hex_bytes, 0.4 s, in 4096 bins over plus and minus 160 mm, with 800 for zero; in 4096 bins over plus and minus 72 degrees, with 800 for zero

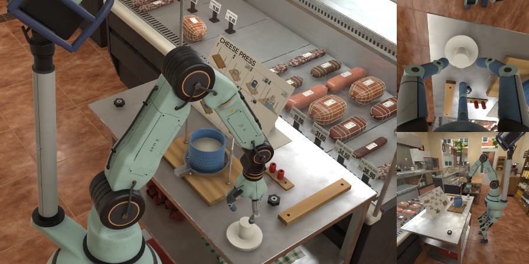R 202 1267 1136, -1 100 0, -28 0 96, 62, tips 0 -39 146, 34 19 147, -33 20 146. Base. Camera 1388, 3 65 76, 100 -4 0

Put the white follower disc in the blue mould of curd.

7D37E0A1B800800800909800800800800800800800800800800800800
